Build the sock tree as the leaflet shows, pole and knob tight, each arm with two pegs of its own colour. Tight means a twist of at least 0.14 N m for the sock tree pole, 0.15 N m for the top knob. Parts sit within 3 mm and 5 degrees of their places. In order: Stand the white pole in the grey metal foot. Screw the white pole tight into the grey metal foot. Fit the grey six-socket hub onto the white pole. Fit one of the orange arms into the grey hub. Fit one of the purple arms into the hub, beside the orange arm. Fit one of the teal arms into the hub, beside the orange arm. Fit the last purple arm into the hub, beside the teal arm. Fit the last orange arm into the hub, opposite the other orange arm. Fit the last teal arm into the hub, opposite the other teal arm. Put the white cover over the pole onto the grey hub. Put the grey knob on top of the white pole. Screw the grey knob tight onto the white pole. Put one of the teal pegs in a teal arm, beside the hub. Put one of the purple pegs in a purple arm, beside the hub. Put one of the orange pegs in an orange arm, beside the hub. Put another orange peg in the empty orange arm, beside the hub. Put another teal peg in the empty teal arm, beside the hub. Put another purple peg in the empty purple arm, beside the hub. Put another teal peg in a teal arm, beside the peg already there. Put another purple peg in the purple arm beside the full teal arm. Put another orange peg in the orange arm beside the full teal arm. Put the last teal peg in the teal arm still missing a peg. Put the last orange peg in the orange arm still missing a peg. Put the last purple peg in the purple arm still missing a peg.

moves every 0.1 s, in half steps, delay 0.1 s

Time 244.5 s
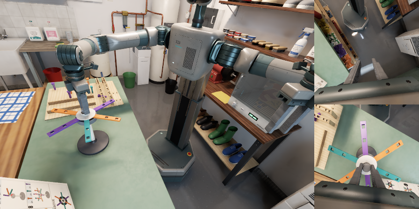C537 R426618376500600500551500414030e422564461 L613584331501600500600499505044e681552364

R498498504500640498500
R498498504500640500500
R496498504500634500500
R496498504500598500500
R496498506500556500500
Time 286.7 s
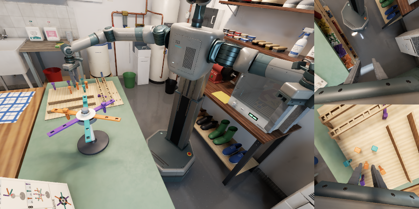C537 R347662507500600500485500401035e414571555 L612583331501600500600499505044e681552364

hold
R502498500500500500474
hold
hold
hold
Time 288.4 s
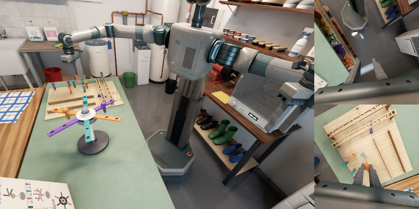C537 R363635486499600500486500401017e413562556 L612584331501600500600499505044e681552364

R608444369
R608444369500498498500
R606444369
R606444369
R606446369500498498500e477488391
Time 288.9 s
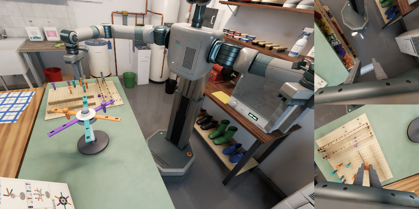C537 R384624460499600500487500401017e409562541 L612583331501600500600499505044e681552364

R606444369e481484383
R606444371
R606442371
R606444371
R606446369498498500500
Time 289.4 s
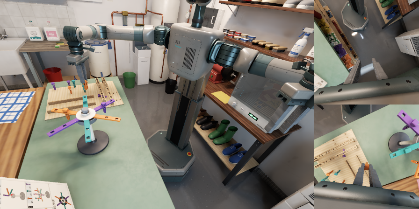C537 R403614435500600500487500401017e406559517 L612583331501600500600499505044e681552364

R606448369
R606454369e522470351 Le498500498
R608460367500498500500e530452353 Le498500500
R608468367e540450351
R610476367e550462350
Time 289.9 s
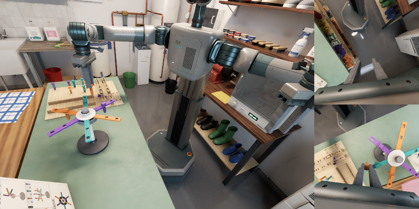C537 R424605408500600500488500401017e410552487 L613584331501600500600499505044e682552365

R608486367498498500500e560476350
R608494367
R602500373
R581512400
R556524432
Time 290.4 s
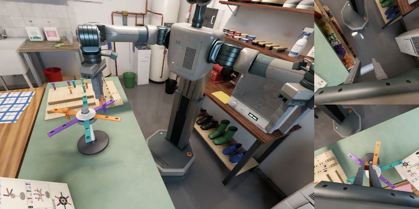C537 R446603381500600501489501401017e423549459 L613584331501600500600499505044e681552364

R529524467
hold
hold
hold
R500498502
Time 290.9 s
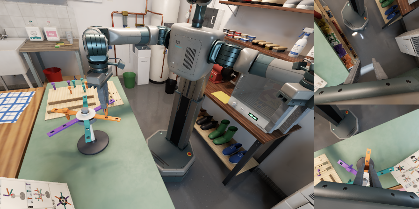C537 R451606374500600500489500401017e426551455 L612583331501600500600499505044e681552364

hold
hold
hold
hold
hold
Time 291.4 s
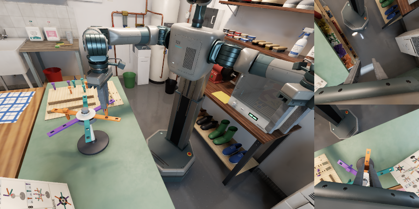C537 R451606374500600500489500401017e426551455 L613584331501600500600499505044e681552364

hold
R498508502500498498500
R498518500
R498524502
R498522502
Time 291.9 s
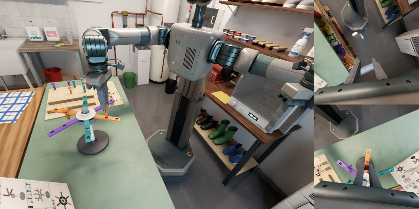C537 R451608374501600500490500400017e426553455 L613584331501600500600499505044e681552364

R498514504
hold
R500500504
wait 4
R498498504
hold
hold
R498510504
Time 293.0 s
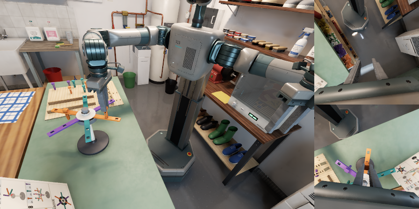C537 R451610374500600500490500400017e426554455 L613584331501600500600499505044e681552364

R498522504
R500534504
R498538506
R498540504
R498540504
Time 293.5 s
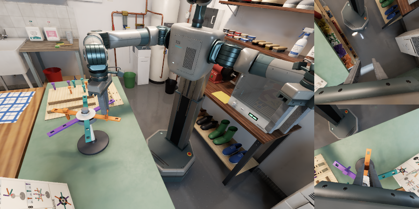C537 R451617374501600500490500400017e425558455 L613584331501600500600499505044e681552364

R498538504
R498536504e502518500
R498524504e502506498
R498512504e502500498
Re502498498
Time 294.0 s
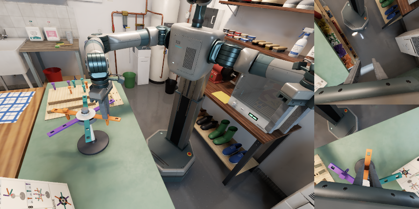C537 R451623374501600500490500400017e425560456 L613584331501600500600499505044e681552364

R498502504
hold
hold
R498502504500500500515
hold
hold
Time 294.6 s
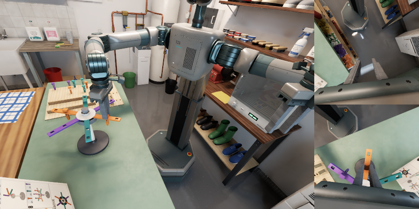C537 R450623374501600500490500400032e425560456 L613584331501600500600499505044e681552364

hold
R502480504
R502452504
R489434522498496500500
R466432557500492500500
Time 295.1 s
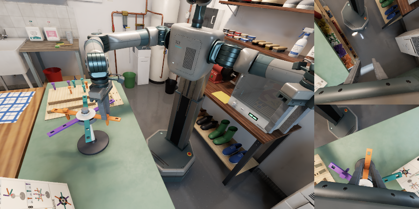C537 R451620374501600500490500400032e425558456 L613584331501600500600499505044e681552364

R437448596500488500500
R416468626500486500500
R404488645500486500500e434498636
R402502653500486500500e438500650
R402510653502486500503
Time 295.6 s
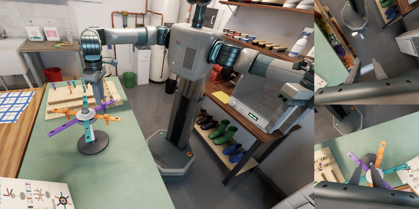C537 R437612394500600499499499400032e413555480 L612583331501600500600499505044e681552364

R402518653502484500500
R402524651502484498500
R402532651502484498500
R402538651502486500500
R404544649502486500500e498516646
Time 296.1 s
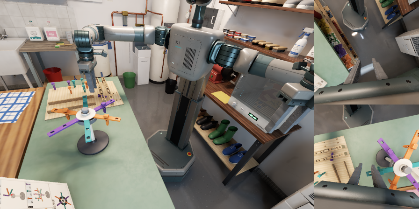C537 R417616424501600499509499400035e406559512 L613584331501600500600499505044e681552364

R404546649500486500500e506510644 Le498496496
R404548647500484500500e514506642
R404548649500484502500 Le496504494
R406548647502484502500
R404548647502486502500
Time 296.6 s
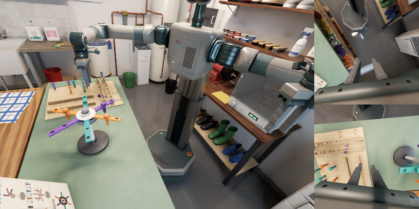C537 R396627456501600499521499402035e409561541 L613584331501600500600499505044e682551365

R404548647502486500500e531500605
R404546647500486500500e533496597
R406548647500486500500e533492587
R406548647500486502500
R406548645500484502500
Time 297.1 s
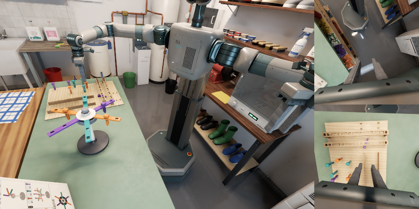C537 R379636482501600500530499405035e415561561 L612583331501600500600499505044e681552364

R404546645500484502500
R404548647500484502500
R406548645500486502500
R408548643500486502500
R422548624500486502500
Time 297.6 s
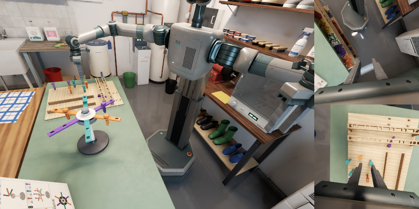C537 R359646511501600499540499408035e420561569 L612583331501600500600499505044e681552364

R441550592
R466542557502492504500
R483526527
hold
R500502502
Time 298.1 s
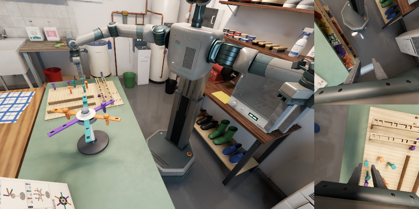C537 R349654527501600500546499411035e419563569 L612583331501600500600499505044e681552364

hold
hold
hold
hold
R504498500
R504498498
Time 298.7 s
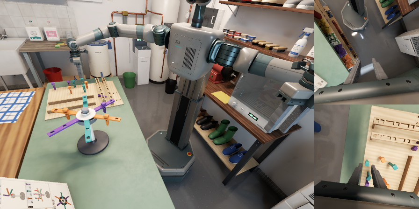C537 R349655527500600500546500411035e419563569 L612583331501600500600499505044e681552364

hold
hold
hold
hold
R506512502
R510528502500498498500
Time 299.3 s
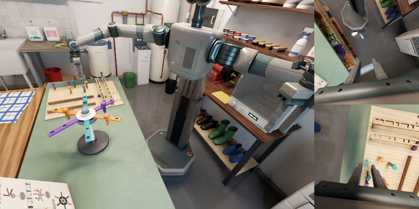C537 R349655526500600500546500411035e419563569 L612583331501600500600499505044e681552364

R510540502
R506540502
R502528502
hold
hold
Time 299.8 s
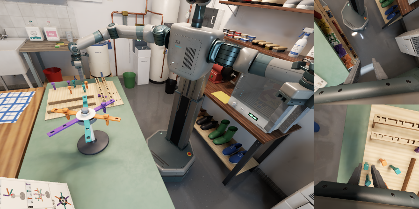C537 R350662526501600500547500412035e419566567 L612583331501600500600499505044e681552364

R502498500498500502474
hold
hold
R502498500500500500500
hold
hold
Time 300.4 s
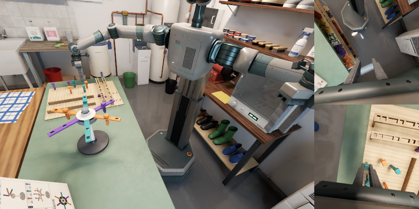C537 R350662526500600500547499412017e419566567 L612583331501600500600499505044e681552364

R502468502
R502438502
R502398500
R508380490500496500500
R527390449500486500500e500472506
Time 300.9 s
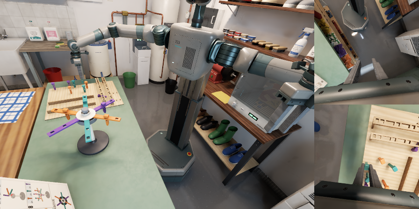C537 R350650526500600499547500412017e420562571 L612583331501600500600499505044e681552364

R549412407500474498500e492480488
R566432370500466498500e483490470
R574442354500462498500e475496455
R576444350500462500500e472500447
R578444350500462500500e470498439
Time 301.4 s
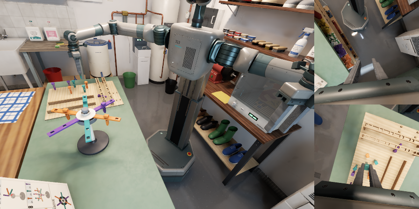C537 R362635502500600500565500424017e418559566 L612583331501600500600499505044e681552364

R580444352500462500500
R580444352500462498500
R578444350500462498500
R576444350500462498500
R576444350498462500500e467490387
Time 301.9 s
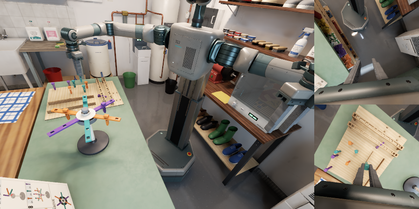C537 R377624472500600500582500443017e411559550 L612583331501600500600499505044e681552364

R578444350498462500500
R578444350498462500500
R578442350500462500500
R578444350500462500500
R578444350500462500500e494476352
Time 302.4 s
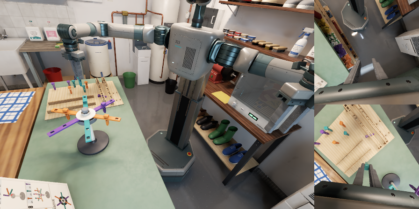C537 R391614444500600500593500464017e406556524 L612583331501600500600499505044e681552364

R578444352498462500500e502474352
R576444352498462500500e512468348 Le498496498
R576446352498462500500e521470343
R578450350498462500500e531470343
R578456348498462500500e541472343
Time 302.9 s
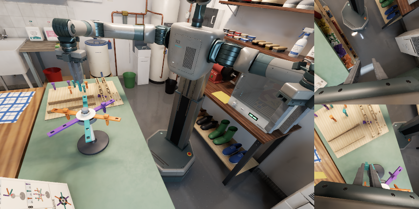C537 R407602410501600500600499493017e408551494 L613584331501600500600499505044e682552365

R578464346498462500500e553474340 Le496500496
R580472346498462500500e565476340
R580482346498462502500
R580488346498462502500
R578494346498462502500
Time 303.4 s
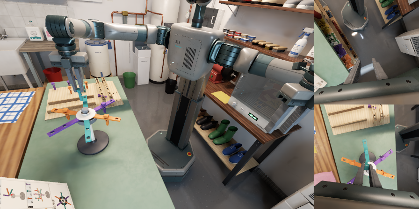C537 R421597382501600501599499517017e421546462 L613584331501600500600499505044e681552364

R576506352498462502500
R570518364496464502500
R549540403496474502500
R528554447e552522442
R507548482
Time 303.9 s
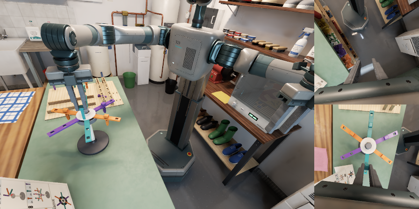C537 R435600354501600501592499540017e441546438 L613584330501600500600499505044e681552364

hold
hold
hold
hold
hold
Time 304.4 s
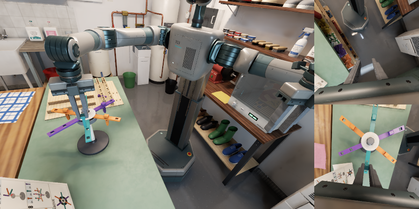C537 R435606353500600499591500541017e441548438 L612583331501600500600499505044e681552364

hold
hold
hold
hold
hold
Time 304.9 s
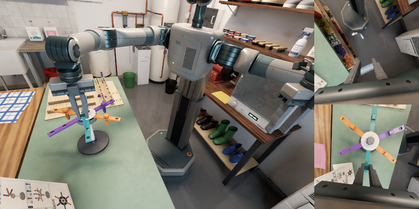C537 R436606353500600500591500541017e441548438 L613584331501600500600499505044e681552364

R502508506504500500500
R502516508506500500500
R502520508
R500518508
R500516506
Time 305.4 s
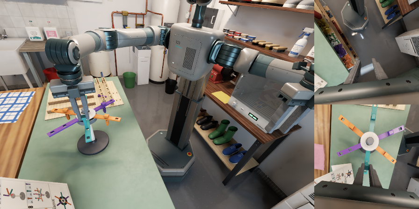C537 R436608353500600502591499541017e442549437 L613584331501600500600499505044e681552364

R500514506
hold
R500504504
hold
hold
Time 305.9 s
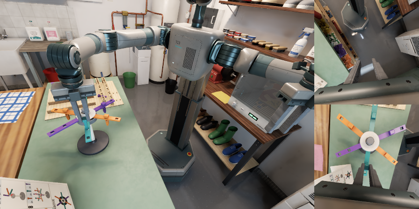C537 R436610353500600502591499541017e442551437 L613584331501600500600499505044e681552364

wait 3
R498498506
R498496508
hold
hold
R498498506
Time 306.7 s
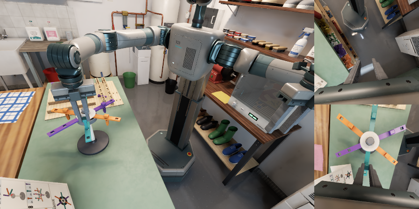C537 R436610353501600502591499541017e441551437 L613584331501600500600499505044e681552364

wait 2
R500510506
R500522506
R498534506
R498540508
R498542508
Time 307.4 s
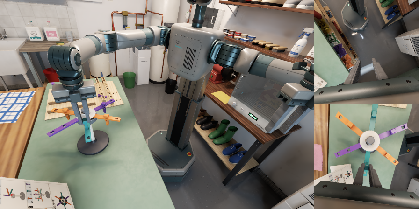C537 R436614353501600502591499541017e441553438 L613584331501600500600499505044e681552364

R498542508502500502500
R498538508
R498536508
R498526508
hold
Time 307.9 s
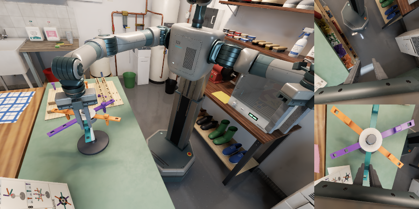C537 R436621353500600502591499541017e441558438 L613584331501600500600499505044e681552364

hold
hold
hold
R498500508502500500515
hold
hold
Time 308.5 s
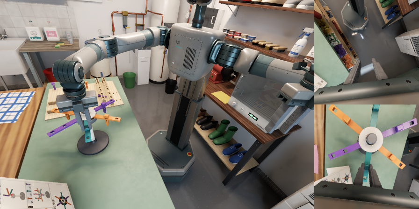C537 R435623354501600503591498541032e441558438 L613584331501600500600499505044e681552364

hold
R502486502
R502468502
R500442504
R500418506e508450494 Le496498496
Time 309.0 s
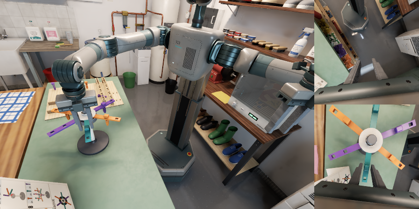C537 R435621353500600503591498541032e442556437 L613584331501600500600499505044e681552364

R500412506
R500418506
R502442504
R502466504
hold
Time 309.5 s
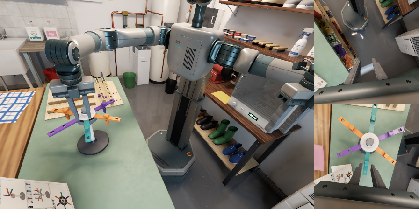C537 R436606354500600503591498541032e442548437 L613584331501600500600499505044e681552364

R500494504
hold
hold
hold
B500495509
B500486524
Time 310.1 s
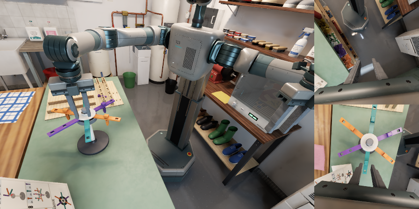C537 R436605354500600503591498541032e442547436 L613584331501600500600499505044e682552365

B501475542
B501467556
B502462566
B502460569
B502461567
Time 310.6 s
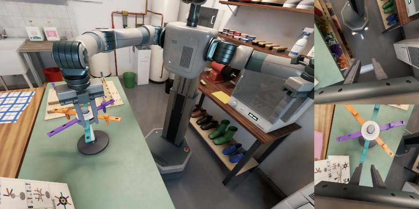C537 R452605340500600503581498559032e442547422 L630583354501600500597499526044e691552400

B501466560
B501473549
B501482533
hold
hold
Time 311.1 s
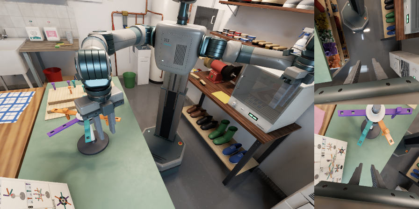C537 R467605331499600503571498570032e445547411 L641583372501600500592499540044e694552427

hold
hold
hold
hold
hold
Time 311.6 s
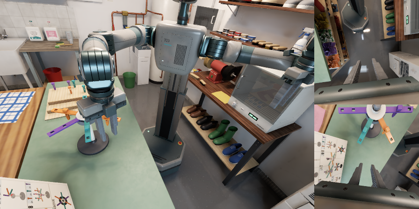C537 R467605331499600503571498570032e444547411 L641584371501600501592499540044e694552427

hold
hold
hold
hold
hold
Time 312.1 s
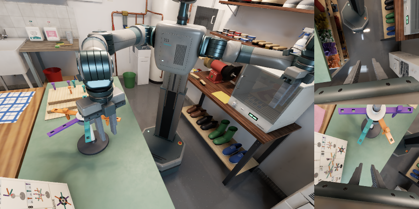C537 R467605331499600503571498570032e444547411 L641584371501600501592499540044e694552427

hold
R479498525500512500503
R457498549500524500500
R424498582500534500500
R399498607498536498500
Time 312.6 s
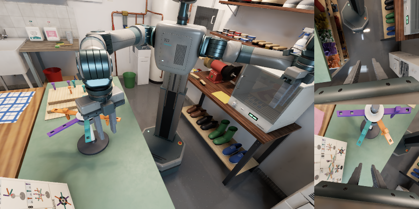C537 R463605335499600503576499565035e435549415 L641584371501600501592499540044e694552426

R382500623500538498500e347516598
R376500632500538498500
R376500634502538498500
R378504634502538500500
R378510634502538500500
